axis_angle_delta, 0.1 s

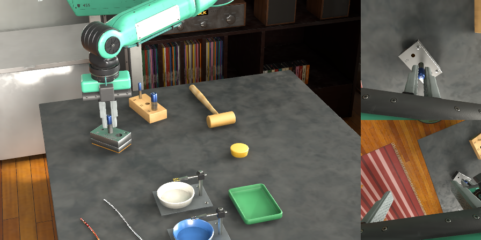R 568 -208 337, 0 0 -100, 0 100 0, 110. L 706 -4 65, -1 0 -100, -7 100 0, 11. Camera 1962 69 764, -87 7 -49, 9 100 -2

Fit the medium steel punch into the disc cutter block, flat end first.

right position: 0.0 0.0 0.0; rotation: -0.51 -0.84 0.19 0.1
left position: -0.1 0.0 -0.5; rotation: 0.64 0.76 0.05 0.4; gripper: 0.0
